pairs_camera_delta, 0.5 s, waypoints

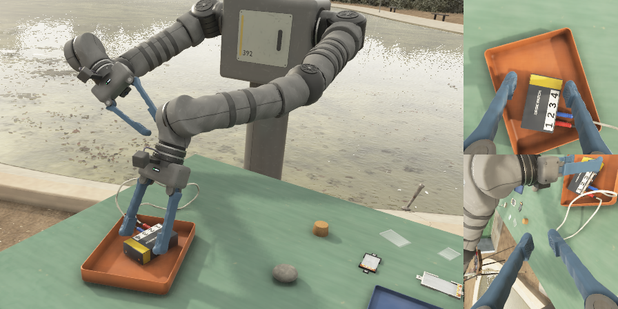R -191 -72 962, 68 72 -17, -71 70 11, 26. L -177 167 821, -30 95 0, -81 -26 53, 82. Camera 533, 6 -92 -39

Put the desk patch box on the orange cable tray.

R: position x=+1 y=+0 z=+0 rotation rx=-0.5 ry=+0.4 rz=+0.0 grip=-1 | L: position x=+16 y=-82 z=-18 rotation rx=+0.1 ry=+0.4 rz=+0.3
